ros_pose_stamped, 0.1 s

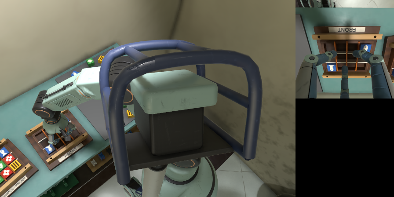R 373 302 89, -2 -1 -100, 47 88 -2, 47, tips 0 -32 146, 27 16 146, -27 15 146. Base. Camera -106 386 1132, 32 -41 -85, -64 -76 12
pose: {position: {x: 0.3728, y: 0.3019, z: 0.0893}, orientation: {x: -0.245, y: -0.970, z: 0.008, w: 0.010}}
gripper: {position: 0.0469}
thumb: {thumb_x: 0.0000, thumb_y: -0.0316, thumb_z: 0.1459}
index: {index_x: 0.0274, index_y: 0.0157, index_z: 0.1464}
middle: {middle_x: -0.0271, middle_y: 0.0154, middle_z: 0.1459}
base: {forward: 0.0000, left: 0.0000, turn_left: 0.000}

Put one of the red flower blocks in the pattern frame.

pose: {position: {x: 0.3870, y: 0.2451, z: 0.0893}, orientation: {x: -0.240, y: -0.971, z: 0.007, w: 0.006}}
gripper: {position: 0.0477}
thumb: {thumb_x: 0.0000, thumb_y: -0.0317, thumb_z: 0.1459}
index: {index_x: 0.0273, index_y: 0.0158, index_z: 0.1463}
middle: {middle_x: -0.0283, middle_y: 0.0160, middle_z: 0.1459}
base: {forward: -0.0001, left: 0.0002, turn_left: 0.000}
